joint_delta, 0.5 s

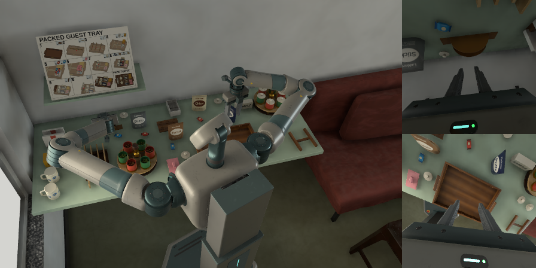R joints 94 73 -73 135 -74 104 -115, 399 -361 241, 1 0 -100, 0 -100 0, 58. L joints 100 37 -123 99 25 -40 -87, 827 188 140, 81 -18 -55, 22 98 1, 34. Torso joints 655. Base. Camera -576 509 1558, 54 -38 -75, -54 -84 4

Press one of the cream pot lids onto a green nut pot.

R500501500500500500500500 L428421519312461595516500 B500500500
